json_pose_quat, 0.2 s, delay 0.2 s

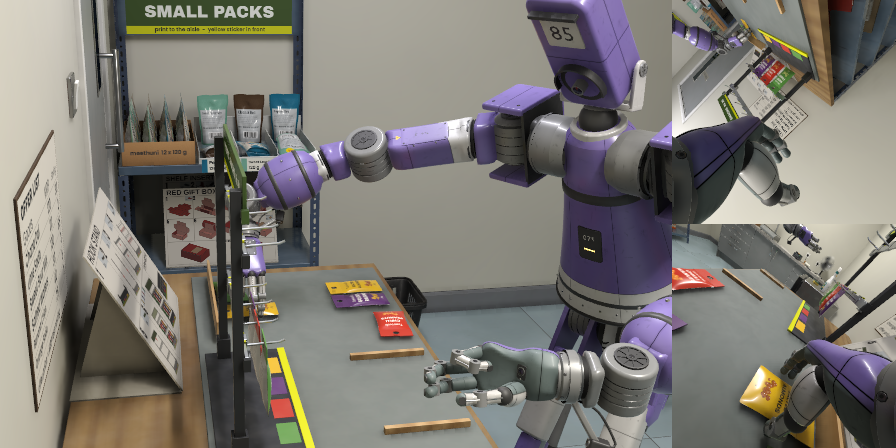R 497 -502 32, 3 0 -100, 50 87 1, 70, tips 15 6 125, 23 90 126, 7 91 126, -10 40 66. L 766 267 251, 99 -11 11, 10 99 11, 40, tips 15 -19 125, 24 -74 125, 7 -74 125, -10 -40 66. Base. Camera 1473 853 757, -63 -71 -31, -75 66 2
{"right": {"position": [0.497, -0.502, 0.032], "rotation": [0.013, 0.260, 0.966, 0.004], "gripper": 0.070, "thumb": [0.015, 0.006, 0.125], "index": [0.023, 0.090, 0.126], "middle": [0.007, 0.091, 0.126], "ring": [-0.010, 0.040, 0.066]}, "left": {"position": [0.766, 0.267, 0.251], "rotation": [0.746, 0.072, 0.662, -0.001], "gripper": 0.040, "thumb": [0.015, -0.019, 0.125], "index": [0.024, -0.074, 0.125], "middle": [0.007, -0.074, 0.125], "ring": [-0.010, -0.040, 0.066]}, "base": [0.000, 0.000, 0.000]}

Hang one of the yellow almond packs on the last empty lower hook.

{"right": {"position": [0.497, -0.501, 0.020], "rotation": [0.013, 0.259, 0.966, 0.003], "gripper": 0.065, "thumb": [0.015, 0.009, 0.125], "index": [0.024, 0.087, 0.126], "middle": [0.007, 0.086, 0.126], "ring": [-0.010, 0.040, 0.065]}, "left": {"position": [0.766, 0.267, 0.252], "thumb": [0.014, -0.019, 0.124]}}
